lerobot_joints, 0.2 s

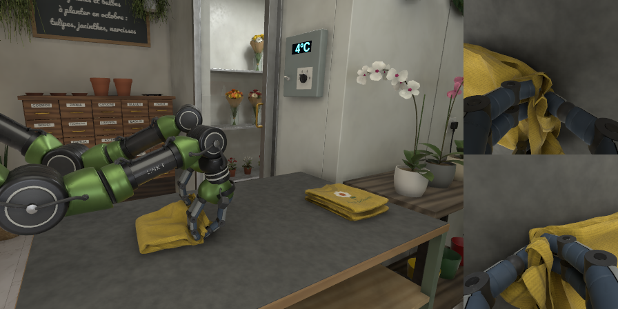R joints -15 52 56 -1 -89 -167, 701 -41 822, -37 3 -93, -93 -5 37, 2, tips 0 -11 146, 12 7 148, -12 9 147. L joints -12 50 67 -4 -95 -164, 702 80 862, -31 -7 -95, 95 6 -31, 1, tips 0 9 143, 12 -9 145, -12 -9 145. Torso joints 447. Base. Camera 571 -671 1166, 31 93 -22, 95 -32 1
{"right_j1.pos": -15.0, "right_j2.pos": 52.1, "right_j3.pos": 55.9, "right_j4.pos": -1.5, "right_j5.pos": -89.2, "right_j6.pos": -167.1, "right_grip.pos": 2, "right_thumb_x.pos": 0.0, "right_thumb_y.pos": -11.3, "right_thumb_z.pos": 145.7, "right_index_x.pos": 11.5, "right_index_y.pos": 7.0, "right_index_z.pos": 147.5, "right_middle_x.pos": -11.5, "right_middle_y.pos": 8.7, "right_middle_z.pos": 147.1, "left_j1.pos": -11.8, "left_j2.pos": 49.8, "left_j3.pos": 67.5, "left_j4.pos": -3.6, "left_j5.pos": -95.2, "left_j6.pos": -164.2, "left_grip.pos": 1, "left_thumb_x.pos": 0.0, "left_thumb_y.pos": 9.3, "left_thumb_z.pos": 142.7, "left_index_x.pos": 11.5, "left_index_y.pos": -9.0, "left_index_z.pos": 145.0, "left_middle_x.pos": -11.5, "left_middle_y.pos": -9.2, "left_middle_z.pos": 144.9, "t1.pos": 446.8, "forward.pos": 0.0, "left.pos": 0.0, "turn_left.pos": 0.0}

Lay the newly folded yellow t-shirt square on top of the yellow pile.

{"right_j1.pos": -15.0, "right_j2.pos": 52.0, "right_j3.pos": 55.8, "right_j4.pos": -1.5, "right_j5.pos": -89.2, "right_j6.pos": -167.1, "right_grip.pos": 0, "right_thumb_x.pos": 0.0, "right_thumb_y.pos": 15.2, "right_thumb_z.pos": 130.9, "right_index_x.pos": 11.5, "right_index_y.pos": -14.6, "right_index_z.pos": 135.5, "right_middle_x.pos": -11.5, "right_middle_y.pos": -12.1, "right_middle_z.pos": 136.1, "left_j1.pos": -11.8, "left_j2.pos": 49.8, "left_j3.pos": 67.4, "left_j4.pos": -3.6, "left_j5.pos": -95.2, "left_j6.pos": -164.2, "left_grip.pos": 0, "left_thumb_x.pos": 0.0, "left_thumb_y.pos": -9.4, "left_thumb_z.pos": 132.9, "left_index_x.pos": 11.5, "left_index_y.pos": 6.1, "left_index_z.pos": 138.4, "left_middle_x.pos": -11.5, "left_middle_y.pos": 6.4, "left_middle_z.pos": 137.9, "t1.pos": 446.6, "forward.pos": 0.0, "left.pos": 0.1, "turn_left.pos": 0.0}
